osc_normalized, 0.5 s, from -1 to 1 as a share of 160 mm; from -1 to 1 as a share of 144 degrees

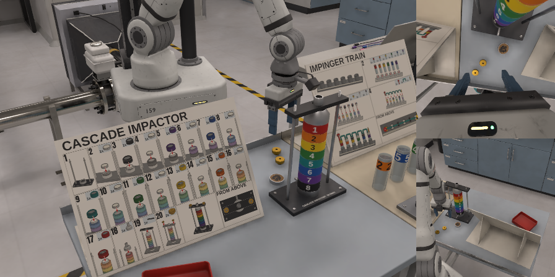R 405 281 137, 1 0 -100, 48 -88 0, 73. Base. Camera 1304 -193 683, -83 24 -51, 30 95 -3

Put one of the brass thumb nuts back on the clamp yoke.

[-0.054, 0.034, -0.544, 0.000, 0.001, -0.089, -0.33, 0.000, 0.000, 0.000]
